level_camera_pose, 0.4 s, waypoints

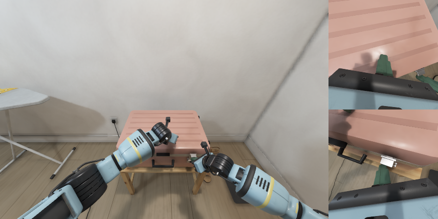R 169 606 349, -32 77 55, 86 -1 51, 0. L 43 544 455, 28 81 51, 88 0 -48, 0. Base. Head 0 35. Camera 779, 0 58 82, 100 0 0
R542651337468577555586499551000 L511636364528581551588500452000 B500500500 E500500

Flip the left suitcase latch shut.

R542651340468576556586499551000 L510638364527582550588500452000 E499499
